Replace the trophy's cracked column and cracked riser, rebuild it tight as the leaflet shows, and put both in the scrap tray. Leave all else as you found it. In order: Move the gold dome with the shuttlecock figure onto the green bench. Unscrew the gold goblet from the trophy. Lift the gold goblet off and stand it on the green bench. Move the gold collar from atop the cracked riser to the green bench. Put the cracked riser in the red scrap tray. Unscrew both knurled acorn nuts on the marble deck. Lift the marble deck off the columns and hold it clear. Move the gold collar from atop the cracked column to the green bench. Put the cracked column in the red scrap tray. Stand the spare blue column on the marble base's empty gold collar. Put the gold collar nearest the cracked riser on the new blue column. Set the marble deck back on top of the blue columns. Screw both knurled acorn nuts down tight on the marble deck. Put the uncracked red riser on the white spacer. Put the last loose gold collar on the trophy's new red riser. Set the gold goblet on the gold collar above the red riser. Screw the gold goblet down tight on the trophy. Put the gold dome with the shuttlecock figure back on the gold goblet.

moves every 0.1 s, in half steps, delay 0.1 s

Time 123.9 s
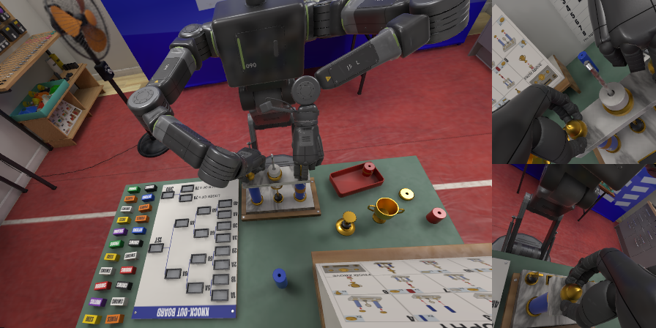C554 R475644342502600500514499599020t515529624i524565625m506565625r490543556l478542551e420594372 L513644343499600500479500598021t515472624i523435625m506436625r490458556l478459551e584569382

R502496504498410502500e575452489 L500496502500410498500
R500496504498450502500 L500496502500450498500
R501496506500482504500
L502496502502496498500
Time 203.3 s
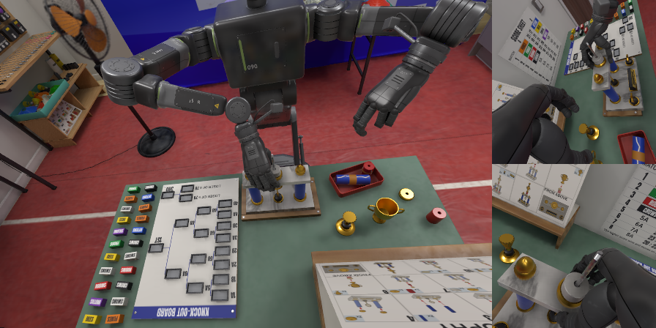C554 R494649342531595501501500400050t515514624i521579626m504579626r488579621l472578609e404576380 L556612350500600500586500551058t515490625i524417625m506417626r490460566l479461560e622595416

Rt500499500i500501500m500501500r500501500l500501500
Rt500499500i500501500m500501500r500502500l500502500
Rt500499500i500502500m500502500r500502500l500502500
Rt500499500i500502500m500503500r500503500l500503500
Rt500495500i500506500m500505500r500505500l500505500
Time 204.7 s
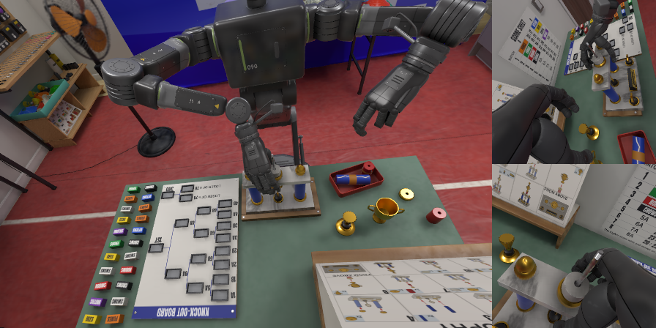C554 R494649342531595501501501400075t515502624i521592626m504592626r488592622l473590609e404576379 L556612350500600500586500551058t515490625i524417625m506417626r490460566l479461560e622595416

R482460502e486470516
R476444503e476464523
R472438503e473464527
R476446503
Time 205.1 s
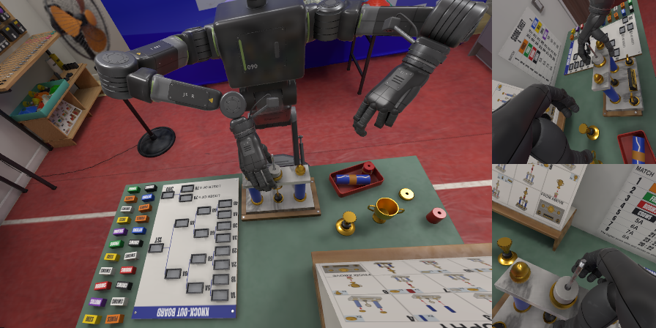C554 R490640342532595501501500400075t515502624i521592626m504592626r488592622l473590609e400569384 L556612350500600500586500551058t515490625i524417625m506417626r490460566l479461560e622594416

R482462502
R490480501
hold
hold
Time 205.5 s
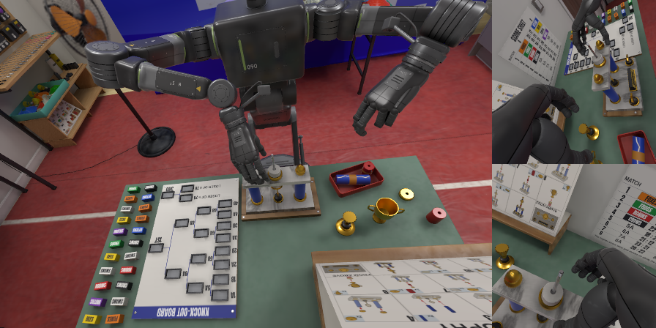C554 R487634342531595501501501400075t515502624i521592626m504592626r488592622l473590609e397567386 L556612350500600500586500551058t515490625i524417625m506417626r490460566l479461560e622595416

hold
hold
Rt500499500i500502500r500499500
Rt500494500i501506500m500504500r500483497l500498501
Rt500489500i502510500m501510500r501457479l504469498
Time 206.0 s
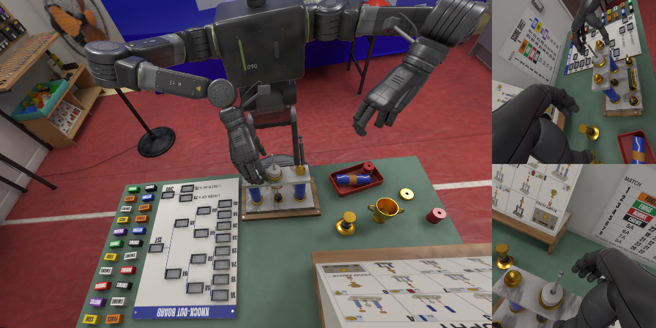C554 R487634342531595501501501400082t515498624i522597626m504594626r488580620l473587610e397567386 L556612350500600500586500551058t515490625i524417625m506417626r490460566l479461560e622594416

Rt500488499i502511499m502513500r502454459l507449477
Rm502510499r502471451l505458456
Ri501503499r501491467l502484455
Rr501499486l500499477
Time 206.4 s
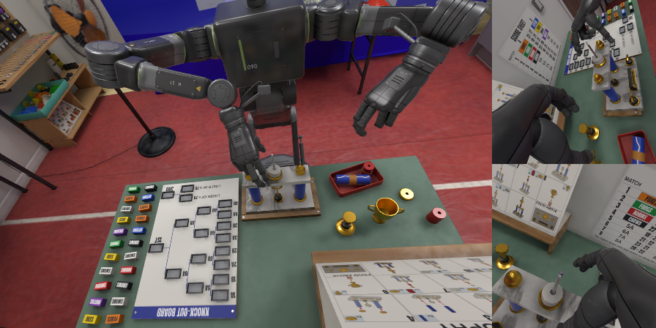C554 R487634342531595501501501400096t515488623i523604625m506606625r490540570l479537569e397567386 L556612350500600500586500551058t515490625i524417625m506417626r490460566l479461560e622594416

Rr500500498l500501492
Rr500500499l500501497
hold
hold
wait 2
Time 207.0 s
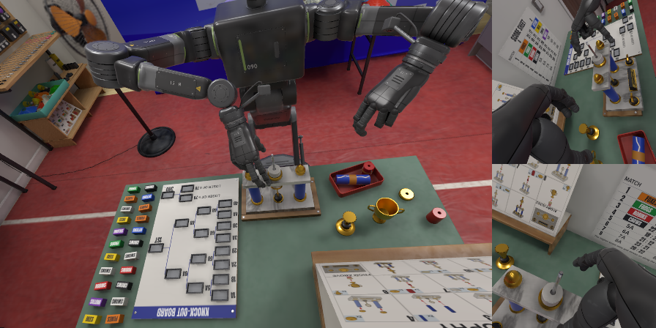C554 R487634342531595501501501400096t515488623i524605625m507606625r490540566l478539560e397567386 L556612350500600500586500551058t515490625i524417625m506417626r490460566l479461560e622594416

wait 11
R498472502t500509501i500495500m500494500 Lt500495500i500505500m500505500
R498442502t500515501i500489500m500488500
R496412502t500515501i500489500m500487500e497456525 Li500505500m500505500
R496406502500494500500t500512500i500493499m500487500e493456529 Lt500496500i500505500m500505500
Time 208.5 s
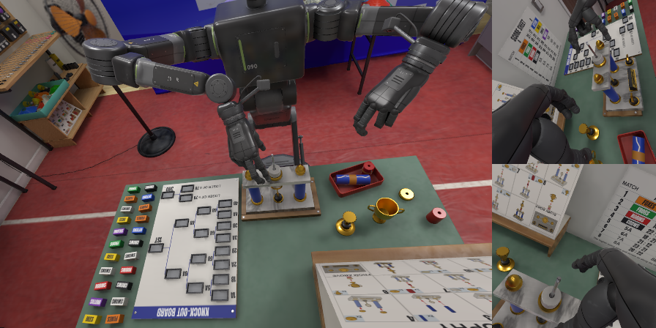C554 R487626342531595501501501400081t516500624i523595627m506597625r490540566l478539560e397562389 L556612350500600500586500551049t515486625i524421625m506421626r490460566l479461560e622595416

R494430503496470502500t499513500i500492499m500487500 Lt500496500
R490468501494444505500t500514500i500489500m500488500 Lt499500500i500501500m500501500
R490488497494432505500t500506500i500488500m500488500 Lt500493499i499504499m500504499r500499499l500500499
R489494495494428505500t500503500i500489500m500495500 Lt500498500i500501500m500501500r500499500l500499500
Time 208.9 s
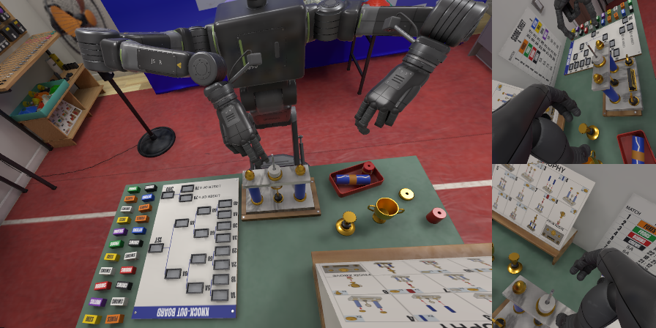C554 R486614343528596507528499404052t515516625i523583625m506581625r490540566l478539560e391563393 L557612350500600500586501551043t515483625i524425625m506425626r490460566l479461560e622595416

R490496499494426505500t500502500i500495500m500495500 Lt500494499i500503500m500503499l500500499
R492496501492424505500i500496500 Lt500501500i500499500m500498500r500500501l500500501
R492498501492426505500m500499500e506546477
R492500503492426505500t501515498i500491499m500493499r500500498l501500498e517538474 Li500498500
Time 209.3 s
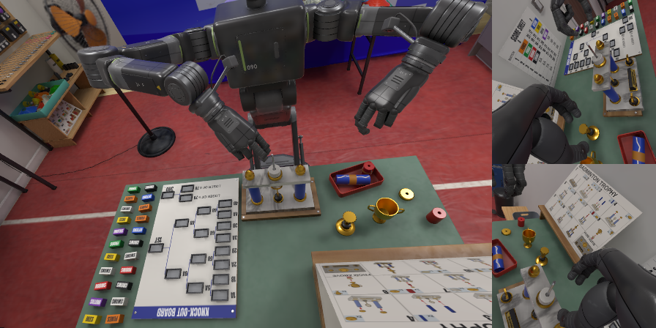C554 R484614342517597516578497437042t515518625i523575625m506575625r490540566l478539560e390573389 L556612350500600500586500551038t515479624i523427625m506426625r490460566l478461560e622595416

R492498503492426505500t500503500i500498500m500498500r501500500l501500500
R492498503494426505500t500498500i500502500m500501500r500500501 Ll500500499
R492498503494426505500m500503501r500500501l500500501
R490500503492426505500e551514468
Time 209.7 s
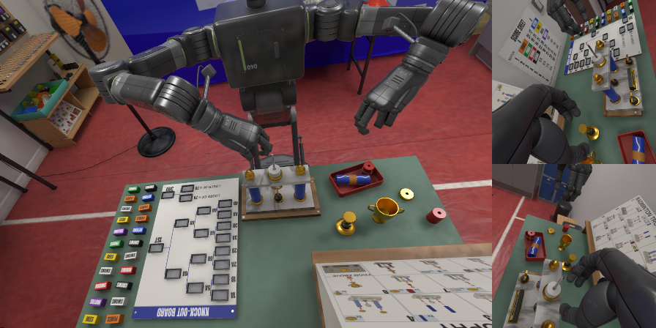C554 R482614342506598518598498480037t515521624i523573625m506574625r490540566l479539560e397580382 L556612350500600500586500551040t515480624i524426625m506425625r490460566l478461560e622595416

R490500503492426501500e553512470
R490498503494426497500e555512472
R490498503496428496500e559512473
R488498503495428494500e562504475
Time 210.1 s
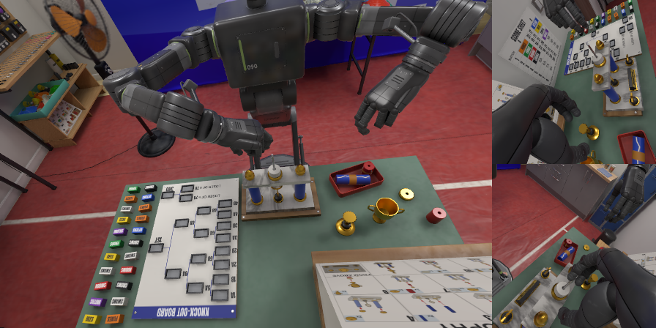C554 R480614342497599514594498534040t515519624i523574625m506574625r490540566l479539560e408583376 L556612350500600500586500551040t515480624i524426625m506425625r490460566l478461559e622594416

R488500503495426494500e560504481
R488498503493428495500e561500483 L494498503500498500500
R488498503493426495500e563494485 L482506500500484500500
R488498503495428494500e559474491 L466514498500468500500
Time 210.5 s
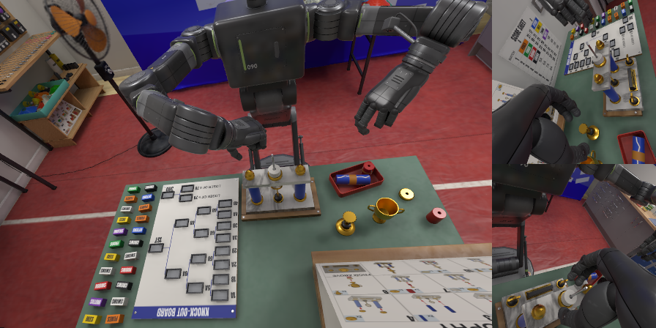C554 R478614342496600508563496577040t515519624i523574625m506574625r490540566l479539560e420583373 L556612350500600500585500553040t515480624i524426625m506425625r490460566l478461559e622595416

R491498505495430494500e551442504 L449518496500454500500
R491500505493434495500e552416512 L441524492500444500500
R488502503493434495500e559408522 L437528491500436498500
R488504501495432494500e563420527 L431532492500430500500
